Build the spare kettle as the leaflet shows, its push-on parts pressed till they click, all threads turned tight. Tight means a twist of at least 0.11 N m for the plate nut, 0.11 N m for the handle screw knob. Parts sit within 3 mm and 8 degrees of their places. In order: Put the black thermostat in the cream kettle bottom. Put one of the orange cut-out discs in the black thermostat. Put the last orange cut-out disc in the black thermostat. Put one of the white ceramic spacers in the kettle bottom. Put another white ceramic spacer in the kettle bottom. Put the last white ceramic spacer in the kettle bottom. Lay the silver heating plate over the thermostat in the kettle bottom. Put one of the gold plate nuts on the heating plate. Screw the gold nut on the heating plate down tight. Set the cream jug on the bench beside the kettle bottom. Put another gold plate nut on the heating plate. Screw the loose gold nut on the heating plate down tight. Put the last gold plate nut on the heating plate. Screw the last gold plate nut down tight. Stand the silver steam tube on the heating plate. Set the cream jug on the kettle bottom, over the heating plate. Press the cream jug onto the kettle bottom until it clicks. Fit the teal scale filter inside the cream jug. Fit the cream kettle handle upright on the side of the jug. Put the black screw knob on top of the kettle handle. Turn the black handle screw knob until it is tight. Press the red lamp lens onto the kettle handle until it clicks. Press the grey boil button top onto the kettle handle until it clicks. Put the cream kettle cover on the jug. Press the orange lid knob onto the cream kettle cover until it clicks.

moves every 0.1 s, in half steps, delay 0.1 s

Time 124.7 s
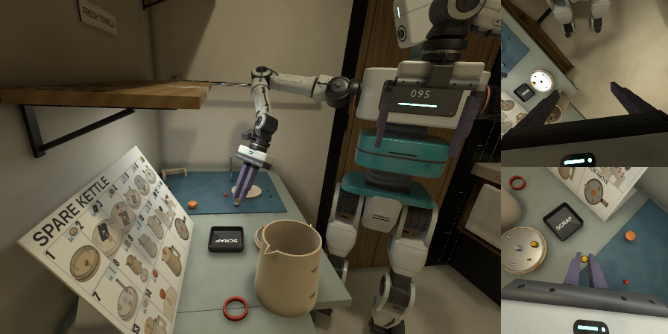C521 R498598434470590469429500570018e514502522 L591534380500600500591500460128e664483374

R604494425500454500500
R604492425498454498500
R601492429498454498500
R593496433500458500500
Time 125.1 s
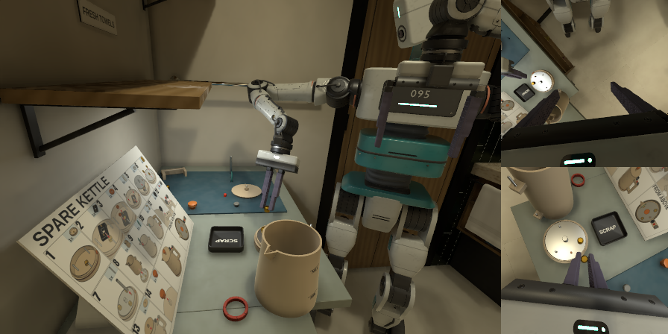C521 R521596418482590460409500541018e510515515 L591534380500600500591500460128e664483374

R576508448500466500500
R552520463500474500500e498538464
R527528483498482500500
R510526494498490500500
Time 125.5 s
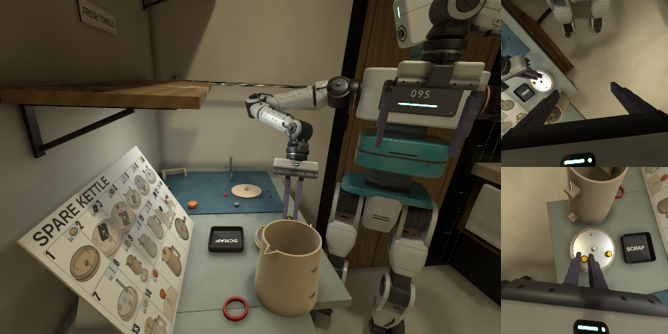C521 R536599407492590457402500518018e510528504 L591534380500600500591500460128e664483374

R502518500500496498500
hold
hold
hold
